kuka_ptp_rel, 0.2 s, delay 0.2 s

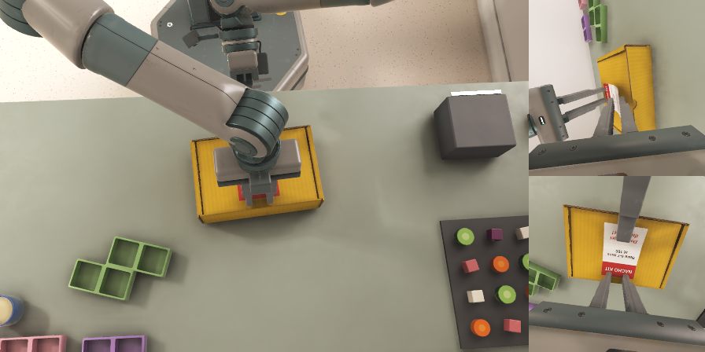R joints 111 6 -113 67 -70 76 58, 736 -3 87, 15 -1 -99, 3 100 0, 26. L joints 107 14 -109 126 41 -91 27, 633 -2 94, 84 -3 -54, -54 1 -84, 13. Torso joints 529. Base. Camera 923 -28 899, -26 5 -96, 16 99 1

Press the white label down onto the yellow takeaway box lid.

L: PTP_REL {A1 0.47, A2 -0.45, A3 0.87, A4 2.78, A5 1.11, A6 -2.56, A7 1.73}
L: GRIP(16.2)
